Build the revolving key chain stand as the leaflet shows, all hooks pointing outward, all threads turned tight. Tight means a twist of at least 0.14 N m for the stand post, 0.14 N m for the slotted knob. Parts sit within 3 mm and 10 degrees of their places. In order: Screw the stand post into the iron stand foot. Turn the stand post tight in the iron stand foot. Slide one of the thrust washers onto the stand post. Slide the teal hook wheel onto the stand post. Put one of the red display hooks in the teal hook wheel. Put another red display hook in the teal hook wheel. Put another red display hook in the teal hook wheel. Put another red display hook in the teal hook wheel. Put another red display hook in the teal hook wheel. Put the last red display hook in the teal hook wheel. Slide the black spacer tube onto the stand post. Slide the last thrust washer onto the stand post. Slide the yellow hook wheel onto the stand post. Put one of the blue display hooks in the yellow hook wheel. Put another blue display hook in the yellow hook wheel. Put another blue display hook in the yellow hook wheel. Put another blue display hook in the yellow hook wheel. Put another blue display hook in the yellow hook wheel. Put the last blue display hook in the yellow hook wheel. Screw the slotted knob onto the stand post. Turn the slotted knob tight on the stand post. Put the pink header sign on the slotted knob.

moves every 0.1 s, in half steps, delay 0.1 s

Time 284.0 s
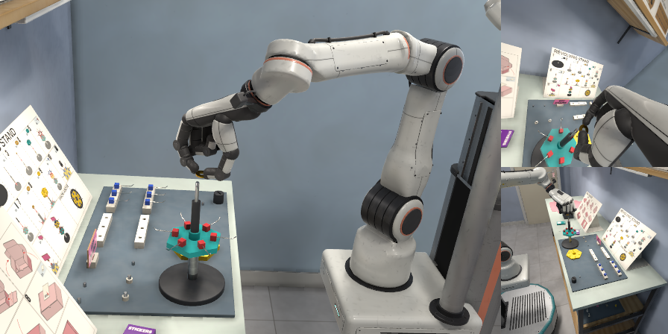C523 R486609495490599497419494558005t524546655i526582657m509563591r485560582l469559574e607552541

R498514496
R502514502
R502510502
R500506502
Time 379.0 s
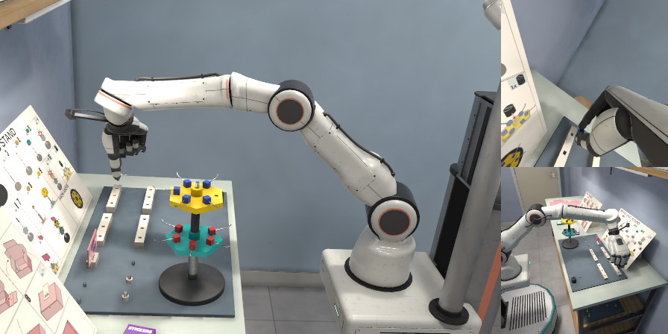C523 R424652592500600504492496600000t521550677i523579678m509562594r486558584l470558576e534583544

R554420439
R562430434500502498500t502511497m500501497r499501497l500501498
R567440428
R567446428m500502498r500502499l500501499
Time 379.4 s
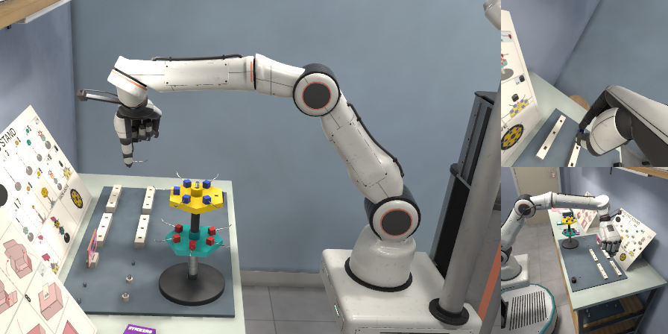C523 R435636579499600504492496600000t521549677i523578678m509563591r486558581l469559573e545571539

R569452426
R573452422
R573456420498502498500r499502499
R573460420
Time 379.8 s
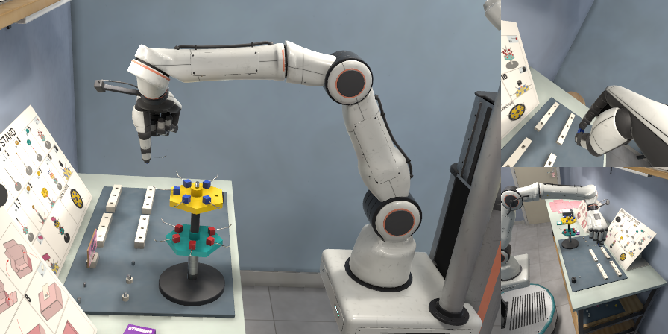C523 R450626563499600504492496600001t521549677i523578678m510564589r486560580l469560572e560562534

R573462422
R573462420
R573462420
R571462420
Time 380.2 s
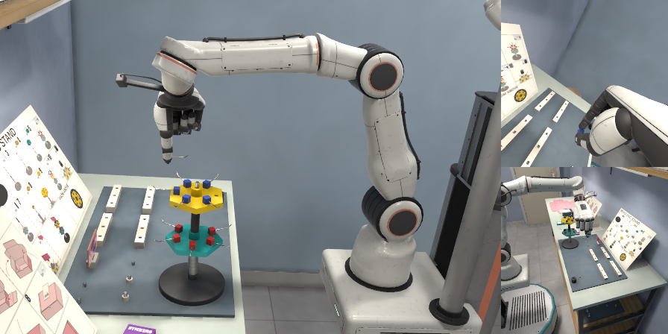C523 R465617545499600504493496600001t521549677i523578678m510564589r485561579l469560572e574556531

R571462418498502496500
R569464418
R565464418
R563464416
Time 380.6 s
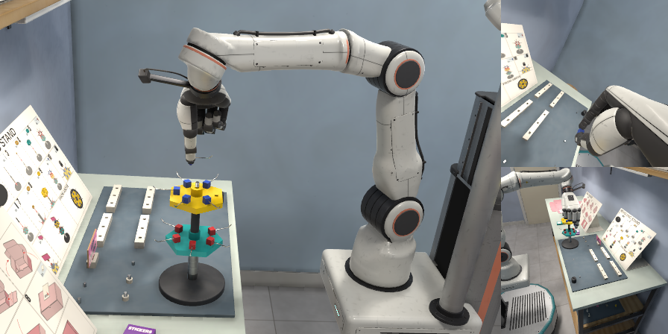C523 R480609528499600504494496600001t521549677i523578678m510564589r485561579l469560572e583554530

R559462414
R554464409
R540470408
R526482411
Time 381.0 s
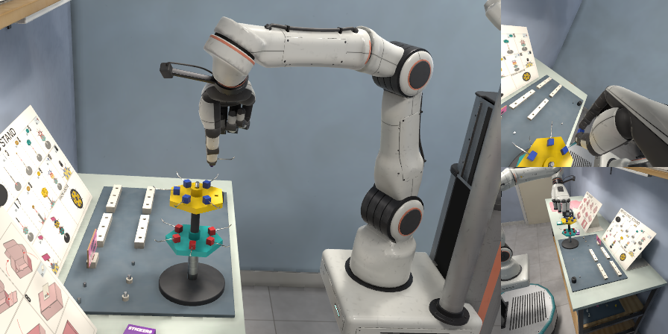C523 R491602511499600504494496600001t521549677i523578678m510564589r485561579l469560572e587553528

R513510427498502496500
R505534444
R502542470
R503534488498500500500
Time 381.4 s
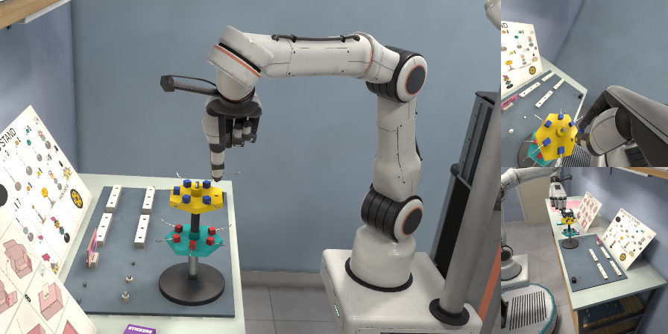C523 R495604494501600504495496600001t521549677i523578678m510564589r485561579l469560572e583555522

R502518498
hold
hold
R502504504498502500500
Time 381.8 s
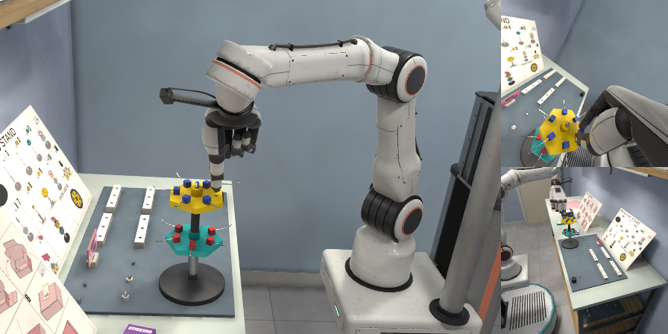C523 R495608493500600504495496600001t521549677i523578678m510564589r485561579l469560572e583555522

R502510504500504500500
R502512504
R502512502
R502512504
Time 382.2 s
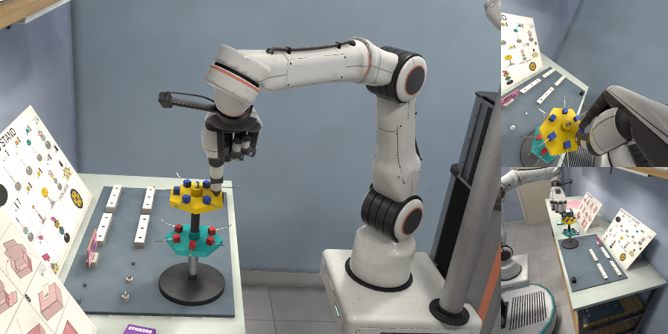C523 R495610494500600504497496600001t521549677i523578678m510564589r485561579l469560572e582555522

R502510504
hold
hold
hold
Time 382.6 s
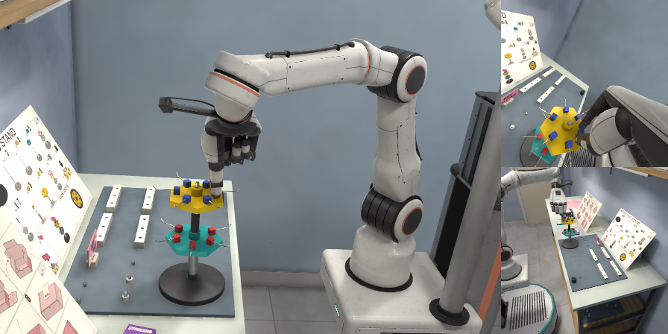C523 R495612494500600504497496600001t521549677i523578678m510564589r485561579l469560572e583555522

hold
Rt501506499i501495499
Rt500499500i500499500
Ri500501500
Rt500498500i500501500
Rt501498500i500502500
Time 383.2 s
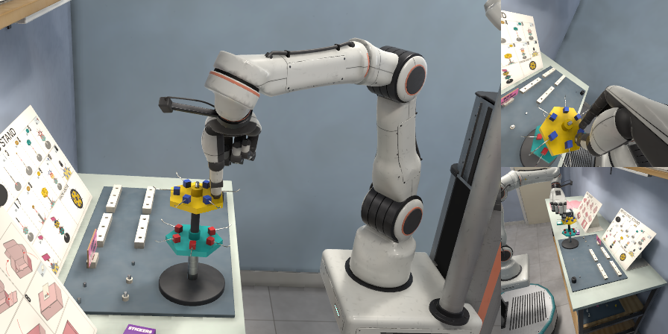C523 R495612494500600504497496600002t520548677i523579679m510564589r485561579l469560572e583555522

Rt500498500i499503500
Rt501495499i499508499m500497504r500498505l501498504
Rt500498499m500499505l500498504
Rt501500500m499498511r500497510l501497508
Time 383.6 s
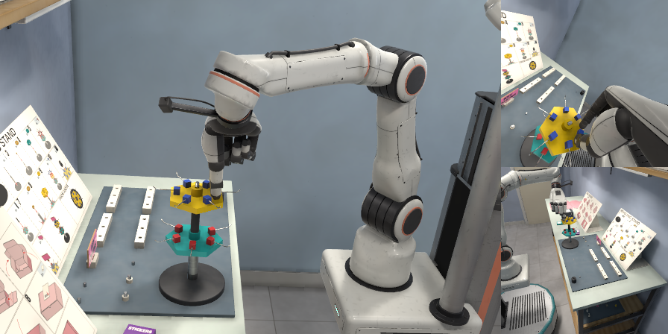C523 R495612494500600504497496600006t521546677i523581679m510564589r485561579l469560572e583555522

Rm499501507r500499506l501499505
R500494502t500501500m500500504r500500505l500500504
R500484502m500500503r500500503l501500502
R504470502m500500503r500500503l501500502
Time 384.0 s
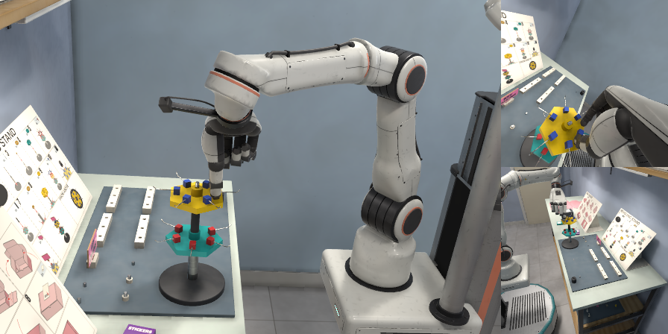C523 R495612494500600504497496600009t521545677i522589678m509562599r485558589l469557580e583555522

R506458502l501500502
R520460505m500500503r500499502l500500502
R543474511500502502500m500500503
R569496514500504504500r500499502l501499501
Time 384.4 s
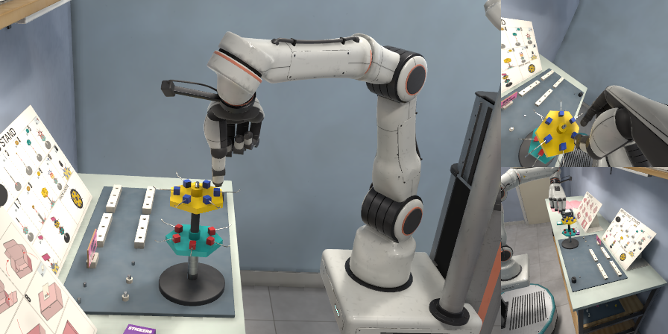C523 R497604494500600504497496600009t521545676i522589678m509562602r485558592l469557583e583554522

R587524517500506506500m500500502r500500501l501499501
R591546512500508508500
R580554501499512512500
R549550479501518516500
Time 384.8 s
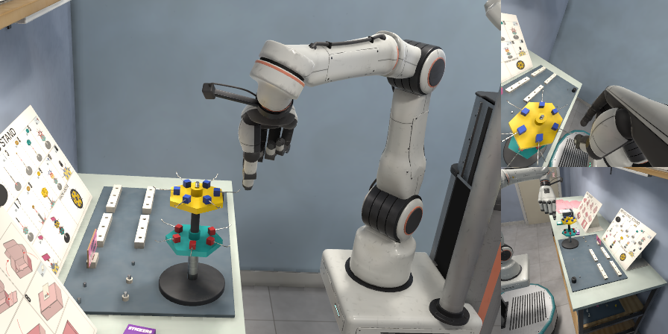C523 R511607497496600503500497600009t521545676i522589678m509562605r486557594l470556584e596552532

R509536454503524522500
R478538437504530528500
R464554432506536536500
R467572444510538539500
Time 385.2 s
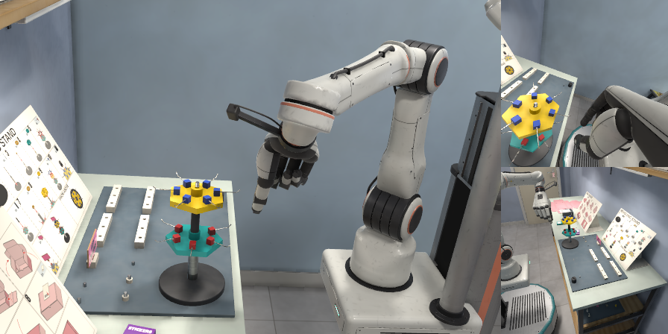C523 R516617488477597508519497598009t521545676i522589678m509562605r486557594l470555584e595552529

R478588463510536537500
R491584479508528531500
R498560492507518520500
R500530498501508510500
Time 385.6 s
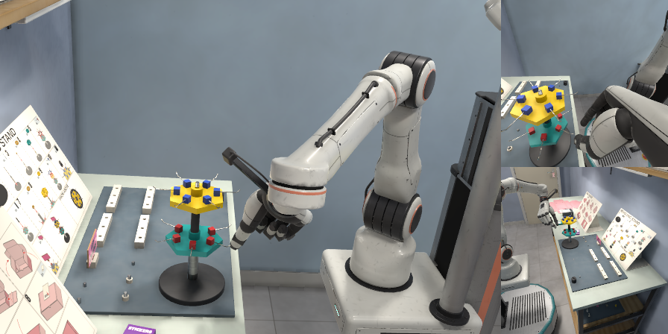C523 R510634480456587525544497590009t521545676i522589678m509562606r486557594l470555584e585556514

R500512502
R500502502498500500500
hold
hold
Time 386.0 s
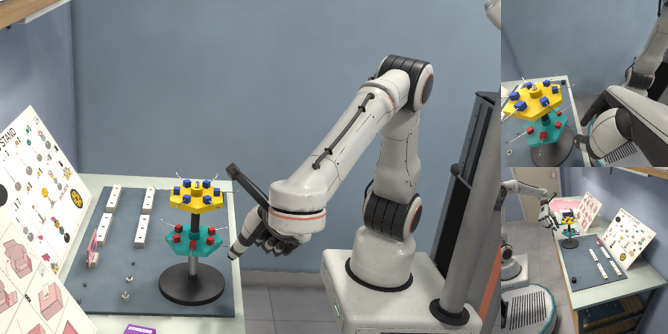C523 R510638479453584527548498588009t521545676i522589678m509562606r486557594l470555584e584557512

hold
R490498507500502500500
R477498511
R469500516
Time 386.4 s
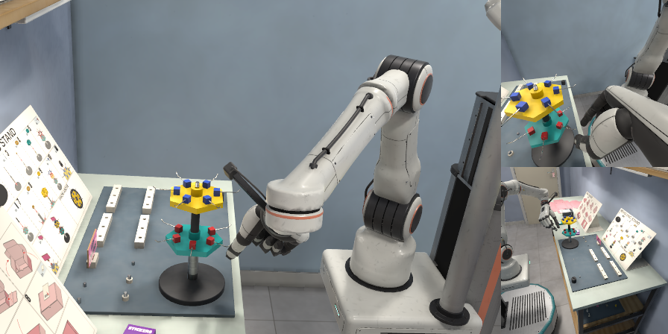C523 R508638480453584528549498587009t521545676i522589678m509562606r486557594l470555584e584557512

R471498520500498500500
R481498521500492500500
R497498518500484500500
R505498516500480500500
